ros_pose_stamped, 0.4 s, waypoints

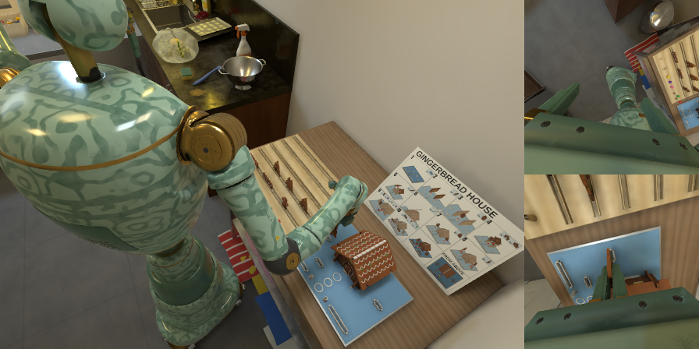R 188 -565 104, 0 1 -100, 70 -71 -1, 6. L 347 223 520, 0 0 -100, 0 -100 0, 110. Base. Camera -335 -433 942, 62 16 -77, 29 -96 3
right_pose: {position: {x: 0.1881, y: -0.5654, z: 0.1045}, orientation: {x: -0.925, y: -0.381, z: 0.000, w: 0.003}}
right_gripper: {position: 0.0059}
left_pose: {position: {x: 0.3466, y: 0.2230, z: 0.5201}, orientation: {x: 1.000, y: 0.001, z: 0.000, w: 0.001}}
left_gripper: {position: 0.1100}
base: {forward: 0.0000, left: 0.0000, turn_left: 0.000}

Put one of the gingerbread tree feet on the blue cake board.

right_pose: {position: {x: 0.1876, y: -0.5655, z: 0.0917}, orientation: {x: -0.925, y: -0.381, z: 0.001, w: 0.001}}
right_gripper: {position: 0.0070}
left_pose: {position: {x: 0.3466, y: 0.2232, z: 0.5198}, orientation: {x: 1.000, y: 0.001, z: 0.000, w: 0.001}}
base: {forward: -0.0001, left: -0.0001, turn_left: 0.000}
